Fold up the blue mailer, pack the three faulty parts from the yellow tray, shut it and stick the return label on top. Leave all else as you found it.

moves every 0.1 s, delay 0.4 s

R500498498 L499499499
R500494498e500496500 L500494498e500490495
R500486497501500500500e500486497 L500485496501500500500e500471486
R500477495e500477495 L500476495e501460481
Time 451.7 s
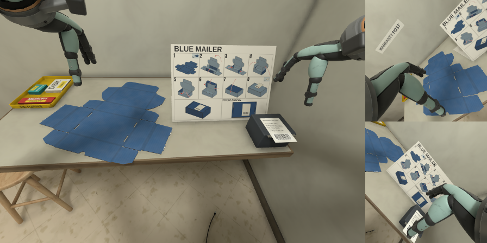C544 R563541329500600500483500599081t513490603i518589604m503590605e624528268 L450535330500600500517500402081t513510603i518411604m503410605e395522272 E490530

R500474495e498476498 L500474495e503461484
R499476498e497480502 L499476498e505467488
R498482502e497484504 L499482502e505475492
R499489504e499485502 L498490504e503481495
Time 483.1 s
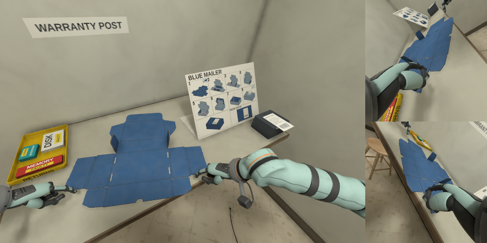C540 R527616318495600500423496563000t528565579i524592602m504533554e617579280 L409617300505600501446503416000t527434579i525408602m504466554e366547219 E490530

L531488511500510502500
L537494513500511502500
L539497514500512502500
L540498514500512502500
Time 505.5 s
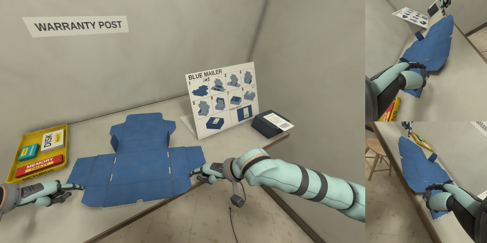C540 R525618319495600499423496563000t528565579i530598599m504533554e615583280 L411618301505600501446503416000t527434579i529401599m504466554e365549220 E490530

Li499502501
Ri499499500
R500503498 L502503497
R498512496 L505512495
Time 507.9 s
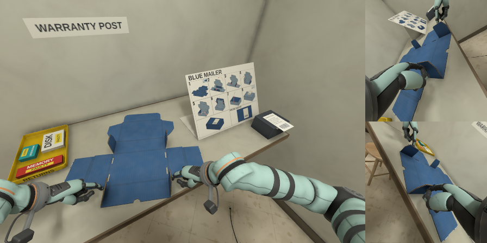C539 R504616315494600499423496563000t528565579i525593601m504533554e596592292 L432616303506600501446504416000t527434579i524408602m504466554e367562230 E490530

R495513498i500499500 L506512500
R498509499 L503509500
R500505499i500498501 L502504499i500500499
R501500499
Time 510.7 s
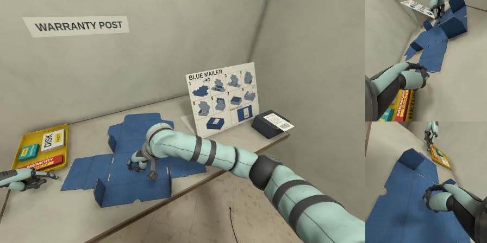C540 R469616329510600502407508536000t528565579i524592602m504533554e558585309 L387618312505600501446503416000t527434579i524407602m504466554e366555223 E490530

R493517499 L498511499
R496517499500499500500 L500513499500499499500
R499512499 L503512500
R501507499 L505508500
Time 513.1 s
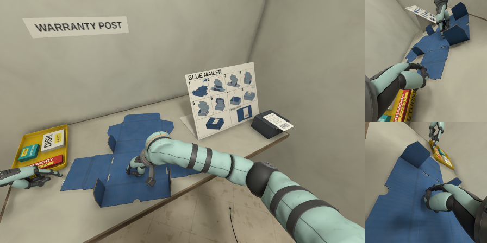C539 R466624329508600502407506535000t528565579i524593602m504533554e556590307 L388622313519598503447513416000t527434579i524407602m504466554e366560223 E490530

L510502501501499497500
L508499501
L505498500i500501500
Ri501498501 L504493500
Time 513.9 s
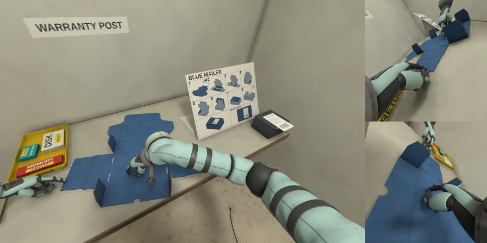C539 R466624329508600502407506535000t528565579i524592602m504533554e556590307 L391627313530595505450521416000t527434579i524408602m504466554e368571223 E490530

L515497502
L510499502500500499500
hold
L501499499
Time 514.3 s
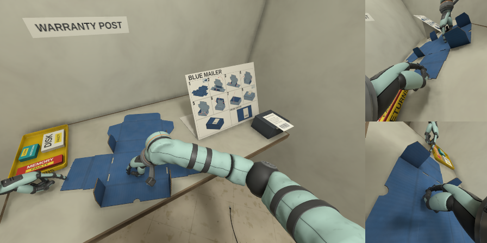C539 R466624329508600502407506535000t528565579i524592602m504533554e556590307 L394623314531595505449521417000t527434579i524408602m504466554e367568223 E490530

hold
L502499500
L508499501500500499500
L515499502500500498500
L517499502501500498500
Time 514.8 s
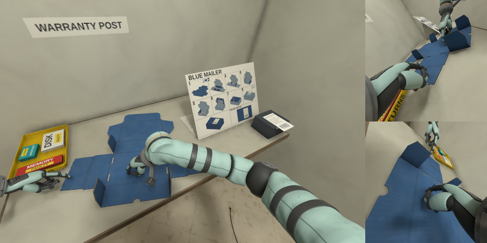C539 R466624329508600502407506535000t528565579i524592602m504533554e556590307 L396623314532595505449522417000t527434579i524408602m504466554e367568223 E490530

L516497502501500498500
L513490502
L512481501500500500500
L513476501499500504500
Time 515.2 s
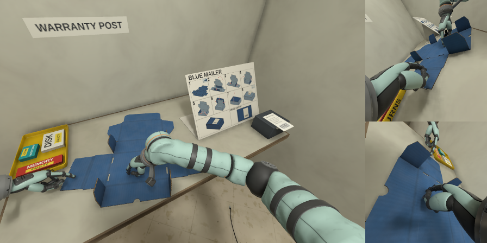C539 R466624329508600502407506535000t528565579i524592602m504533554e556590307 L402623315534594506450523417000t527434579i524408602m504466554e367570224 E490530

L516474502499500507500
L519475503499500510500
L519478503498500511500
L514485502498500508500
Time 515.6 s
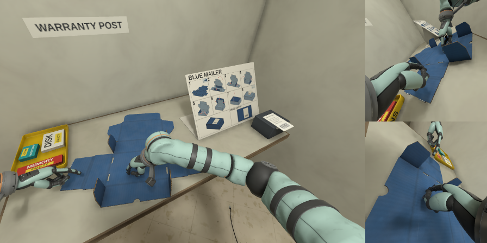C539 R466624329508600502407506535000t528565579i524592602m504533554e556590307 L408615316531595505449521416000t527434579i524408602m504466554e367565225 E490530

L506493501499500505500
L493504498
L480512496
L470511495
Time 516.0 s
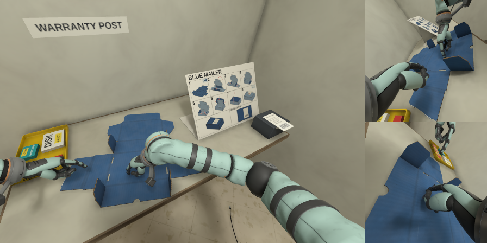C540 R466624329507600502407506535000t528565579i524593602m504533554e556590307 L414608317517598503447512416000t527434579i524408602m504466554e366555230 E490530

R501502499i501498500 L464506494500500501500
R501494499 L462498493500500503500
R504485499500501499500 L467489494499500504500
R522475501499505503500 L484476496499500506500
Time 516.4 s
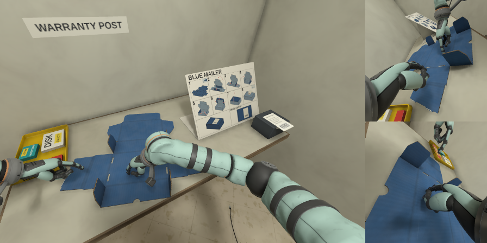C540 R466624329508600502407506535000t528565579i524592602m504533554e556590307 L404612315517599503447511416000t527434579i524408602m504466554e366556227 E490530

R541471502498508508500i499501500 L504466499499500507500
R551475502499510509500i499502500e550501492 L520467501499500506500
R553481503499510507500e550501488 L530476503499500504500
R553488504499510504500e548498486 L538488506500501502500
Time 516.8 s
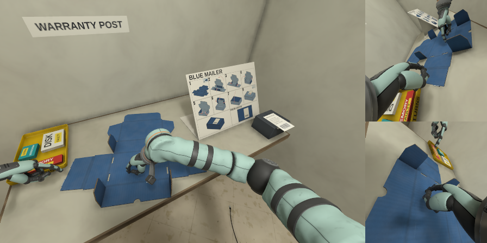C540 R471618329506600501408505538000t528565579i525590602m504533554e562587308 L394608313511599502446508416000t527434579i524408602m504466554e367550223 E490530

R554494504499510501500e547495483 L545497508500502501500
R555498505499510500500 L548502509500504502500
R555499505499508500500 L548504509500506502500
R556499506499505500500 L548506509499508503500
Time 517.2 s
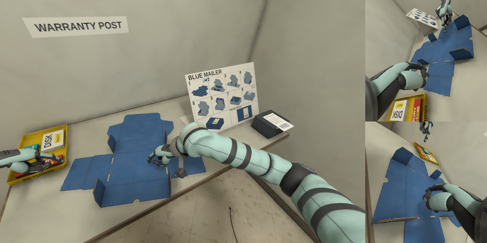C540 R495610331495600500416496553000t528565579i524593602m504533554e583587303 L407598316504600501445503417000t527434579i524408602m504466554e366547227 E490530

R555499506500503499500 L548508510499508503500
R553502507e534488472 L547511510500508503500
R549507507e528492472 L546512510500509503500
R542517506e520498474 L544516509500508504500
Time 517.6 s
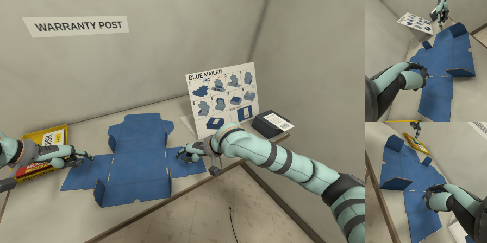C540 R519610334494600499422496562000t528565579i524593602m504533554e604583292 L428600320500600499437499422000t527434579i524408602m504466554e369556241 E490530

R533524505 L541521509500508504500
R519516502 L539525509499508503500
R506505500 L534526507499506503500
L520516503500503502500
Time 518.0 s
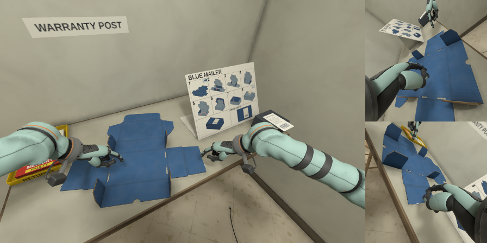C540 R537614337495600500422496562000t528565579i524593602m504533554e617579280 L445607324495600499429495430000t527434579i524408602m504466554e377565259 E490530

hold
hold
L499498499
hold
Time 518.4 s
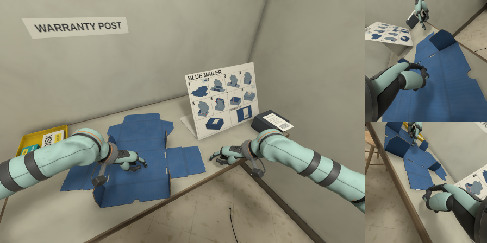C540 R542619338495600500422496562000t528565579i524593602m504533554e618580276 L459617328490599498423491437000t527434579i524408602m504466554e387573269 E490530

hold
L499499500
L498499500
hold
hold
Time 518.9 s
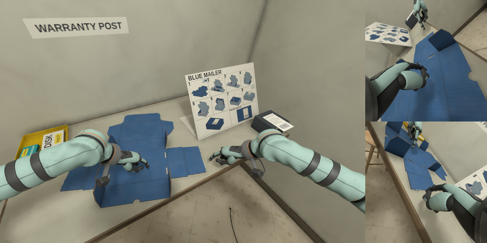C539 R542619338495600500422497562000t528565579i524593602m504533554e618580276 L459617328490599498423491436000t527434579i524408602m504466554e387573270 E490530

hold
R498499508 L498499508500501500500
R496500516 L496500516
R495505516500500501500 L497509516
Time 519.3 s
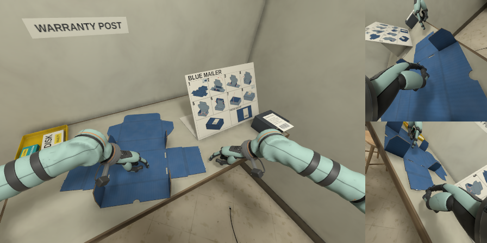C539 R542619338495600500422497562000t528565579i524593602m504533554e618580276 L459617328490599498423491436000t527434579i524408602m504466554e387573269 E490530

R495511511500501502500 L497517512
R495513505 L498517506
R496512502500500500500 L499512502
R496508500 L500506500
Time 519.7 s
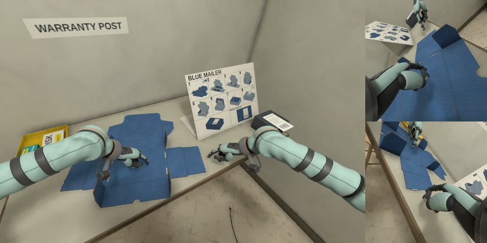C540 R541621344494600499422496563000t528565579i524593602m504533554e615582280 L458620334490599498423491437000t527434579i524408602m504466554e390574271 E490530

R496505499
R497503500 L500504500
L500504500
hold
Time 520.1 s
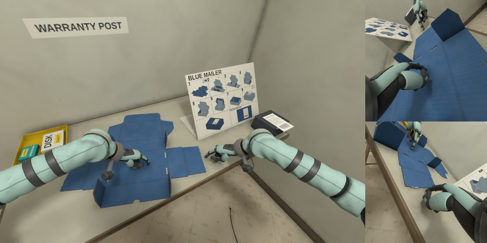C539 R539626345494600499422496563000t528565579i524593602m504533554e613586281 L457624336491600499423492437000t527434579i524408602m504466554e391577272 E490530

hold
R497499499
R494499499
R494499499
R496498499
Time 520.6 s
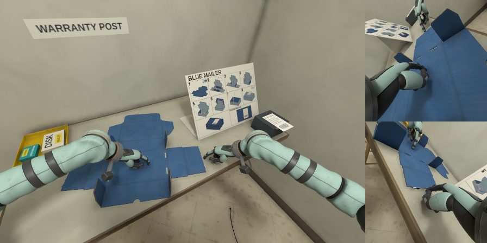C539 R538627346494600499422496563000t528565579i524592602m504533554e612587281 L457624337492600499422493437000t527434579i524408602m504466554e391577272 E490530

R498494499 Li499500501
R498488499i502502499
R496483499i503502499 Li499498500
R493481499
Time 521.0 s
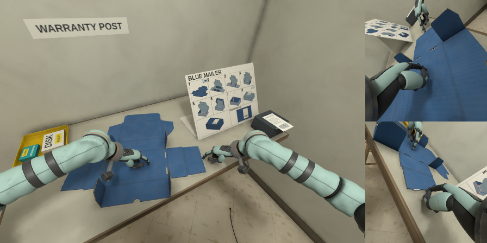C539 R536626345494600499422496563000t528565579i522591603m504533554e611587282 L457624337492600500422494437000t527434579i524409602m504466554e391577271 E490530

R491481498i504504498
R488482497 Li499499500
R486485497 Li499499499
R489490497500499501500
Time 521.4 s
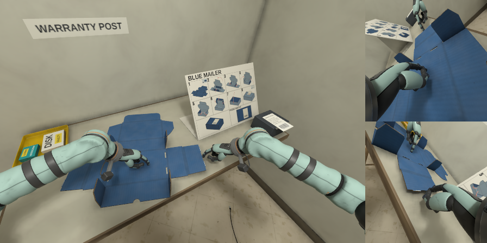C539 R535622345494600499423496563000t528565579i522589603m504533554e611584284 L457624337492600500422494437000t527434579i524409603m504466554e391577271 E490530

R503500500499499504500i506506498
R518513502498499507500i506506498e509511483 Li500497499
R521524503498499510500i506505498
R516528502499499511500i504505498
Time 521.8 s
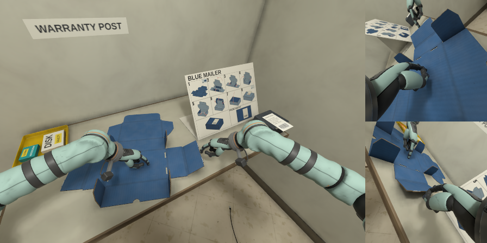C539 R531615344494600500423495564000t528565579i521588603m504533554e610582287 L457624337492600500422494437000t527434579i524409603m504466554e390577271 E490530

R509518502499500507500i499500500
R504506501i497497501
Ri496496502
hold
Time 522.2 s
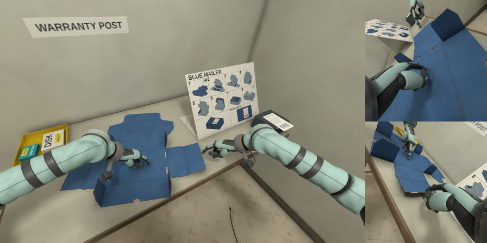C540 R537621345481598497423487563000t528565579i527595601m504533554e613588278 L457624336492600499422494437000t527434579i524407602m504466554e391577271 E490530

R500500499
R500506499500500504500
R499511499499500507500
R496509498499500505500
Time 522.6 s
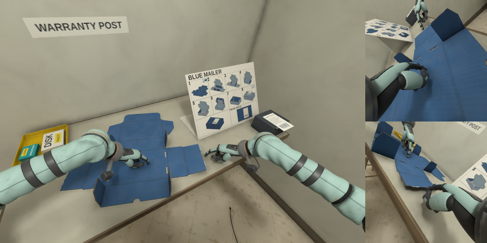C539 R539625345477597496424485563000t528565579i525593602m504533554e614589277 L457624336492600499422493437000t527434579i524408602m504466554e391577271 E490530

R492503498500500503500 Li499498499
R493500499
R496498499
R497493499
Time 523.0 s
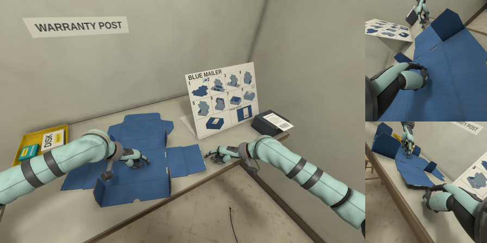C539 R538628345471596495425481563000t528565579i524592602m504533554e612592275 L457624336492600499422493437000t527434579i524408602m504466554e391577271 E490530

R497488499
R496486499
R493488499 Li499499500
R488493498499500501500i501501499
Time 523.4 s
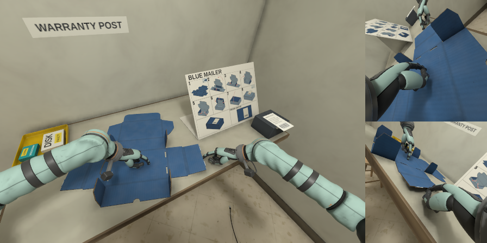C539 R535627344470595496425479563000t528565579i524592602m504533554e612593275 L457624336492600499422493437000t527434579i524408602m504466554e391577271 E490530

R484498497499500502500
R482500497500499502500i502502499
R481500497500499502500i502502499
R482500497500500502500
